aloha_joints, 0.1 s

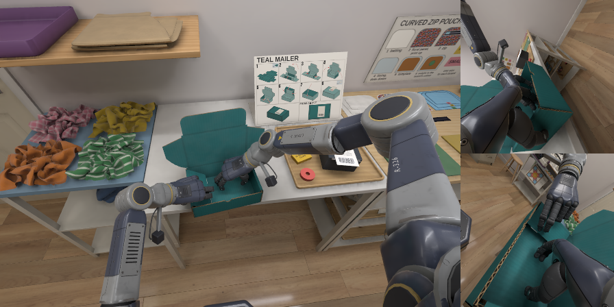R joints 22 86 -133 63 -17 34 77, 526 -67 838, 14 3 -99, -7 100 2, 60, tips 14 8 124, 24 83 125, 6 83 125, -10 41 65, -21 40 59. L joints -14 8 11 96 41 -72 -93, 478 55 866, 48 -9 -87, -6 99 -14, 49, tips 14 -14 124, 24 -81 125, 7 -76 125, -10 -40 61, -21 -40 55. Torso joints 629. Base. Head -7 49. Camera 105 -9 1488, 66 -8 -75, -12 -99 0
[-0.240, 0.133, 0.184, 1.672, 0.716, -1.263, -1.624, 0.51, 0.014, -0.014, 0.124, 0.024, -0.081, 0.125, 0.007, -0.076, 0.125, -0.010, -0.040, 0.061, -0.021, -0.040, 0.055, 0.383, 1.493, -2.326, 1.108, -0.292, 0.594, 1.350, 0.62, 0.014, 0.008, 0.124, 0.024, 0.083, 0.125, 0.006, 0.083, 0.125, -0.010, 0.041, 0.065, -0.021, 0.040, 0.059, 0.629, 0.000, 0.000, 0.000, -0.120, 0.849]

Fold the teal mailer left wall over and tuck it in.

[-0.248, 0.138, 0.176, 1.666, 0.684, -1.253, -1.608, 0.39, 0.016, -0.025, 0.123, 0.023, -0.076, 0.125, 0.007, -0.074, 0.124, -0.010, -0.041, 0.060, -0.021, -0.040, 0.054, 0.383, 1.451, -2.320, 1.071, -0.298, 0.605, 1.316, 0.60, 0.015, 0.011, 0.125, 0.024, 0.083, 0.126, 0.006, 0.083, 0.125, -0.010, 0.041, 0.065, -0.021, 0.040, 0.059, 0.628, 0.000, 0.000, 0.000, -0.117, 0.848]
